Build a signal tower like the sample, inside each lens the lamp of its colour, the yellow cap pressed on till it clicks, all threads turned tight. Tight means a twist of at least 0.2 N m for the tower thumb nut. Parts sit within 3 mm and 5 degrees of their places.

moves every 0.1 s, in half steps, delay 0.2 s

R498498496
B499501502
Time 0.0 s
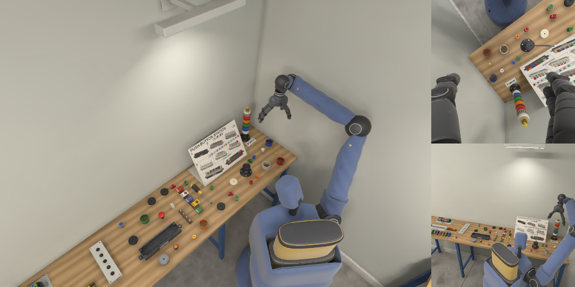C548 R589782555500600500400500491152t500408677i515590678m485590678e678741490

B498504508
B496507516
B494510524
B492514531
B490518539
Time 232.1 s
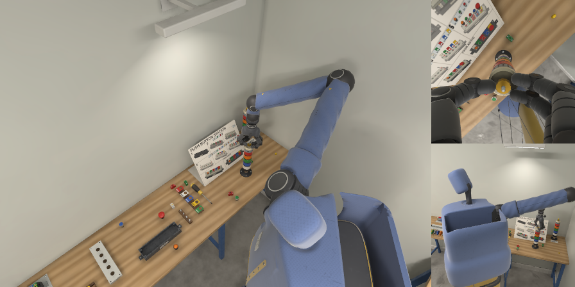C548 R552822532500600500600500493021t500478658i515521660m485521660e638679498

R502498498500422500500i500495500m500495500
R500500498500462500500i500495500m500495500
R500500498500490500500i500501500m500495500
Rt500501500i500499500m500500501
R498500496500518502500t500504499i500498499m500499499e504516503
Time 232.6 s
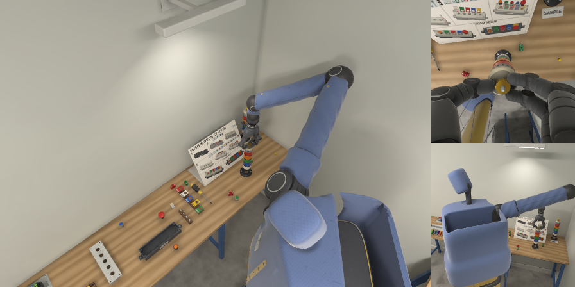C548 R552822532501600500584500554017t500476658i515516660m485514660e635674498

R498500496500558502500t500507498i500495498m500497498
R500500496500588500500t500508497i500494497m500495497
R500500498500598500500e507526505
R500498498500598500500t500507497i500494498m500494498
R500498498500598500500e509526505
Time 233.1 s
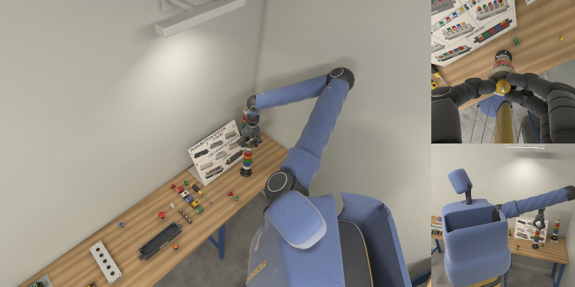C548 R552822532500600500598500520013t500478658i515515659m485513659e637676498

R500498498498600500500
R500498498498598500500i500494498e505524505
R502498498500596500500
R502498498500598500500e508524503
R502498496500598500500
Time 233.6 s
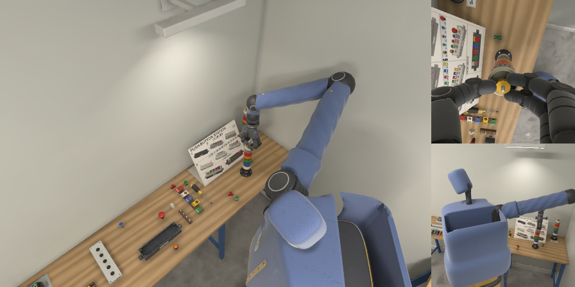C548 R552822532500600500569500428013t500479658i515515660m485512659e640682498

R502498496500598500500
R502498496500598500500e506522503
R502498496498596502500
R502498496498596502500
R502498496500598500500e504522503
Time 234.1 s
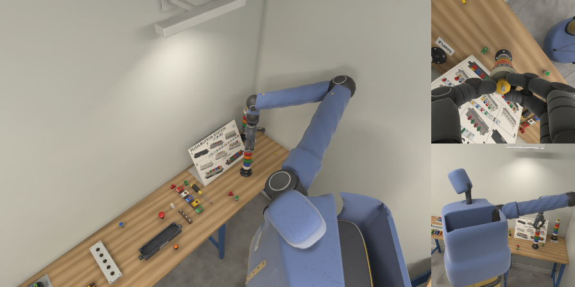C548 R552822532500600500484500401013t500478658i515514660m485512660e642687498

R502498496500598500500
R502498496498598500500
R502498496498598500500e502522504
R501498494500598500500
R501498494500598502500
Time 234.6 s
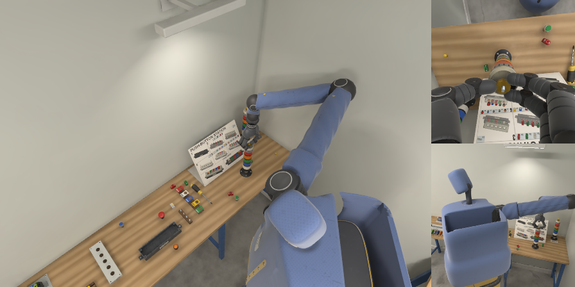C548 R552822532500600500412500453013t500479658i515514660m485513660e644691498

R501498494500596502500e502522502
R499498494500596500500
R500498496500598500500e502520504
R500498496500598500500
R499498494500598500500e504518502
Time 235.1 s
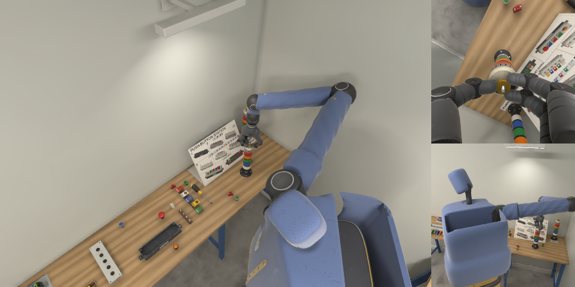C548 R552822532500600500409500541013t500479658i515514660m485513660e646696498

R500498496500598502500
R500498496500598502500e500520502
R500498496498594500500
R498498496498566500500
R498498496500526500500
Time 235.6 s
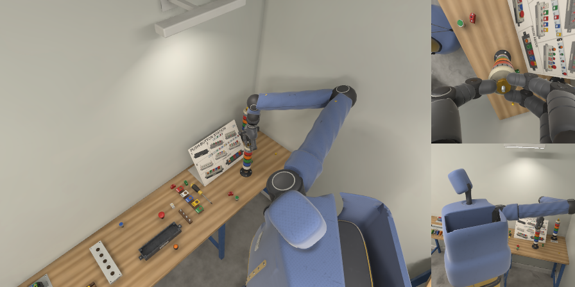C548 R552822532500600500477500597012t500479658i515515660m485513660e648700497

hold
hold
Rt500504498i500496498m500497498
R498496496500496500500t500501500i500499500m500499500e492484503
R498496496500478500500t500499500i500501500m500501500e486468504
R498496496500458500500t500497500i500502500m500502500
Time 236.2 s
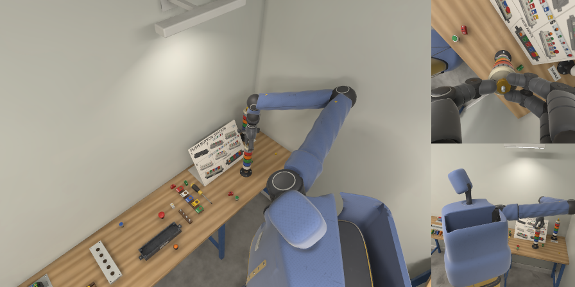C548 R552822532500600500498500600013t500479658i515515660m485513660e648700497

R498498496502450500500t500496500i500503500m500504500
R498498496502446500500t500494499i500507499m500509499
R498498496500432500500t500496501i500508500m500511500
R500498498500414500500t500499500m500510500e489494505
R500498498502404500500t500502500i500502500m500504500
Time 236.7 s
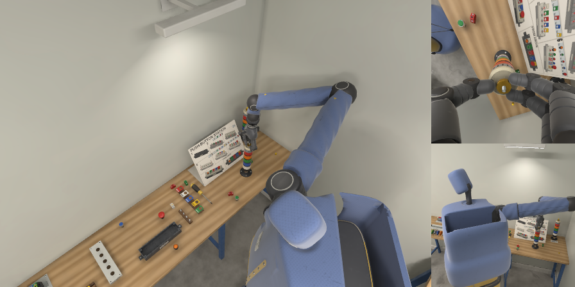C548 R552822532500600500463500593022t500474658i515519660m485518660e646694497

R500498498502404500500t500502500m500499500
R500498498500402500500m500498500e490486503
R500496498500402500500
R500496498502402500500e490488503
R500498496502402500500
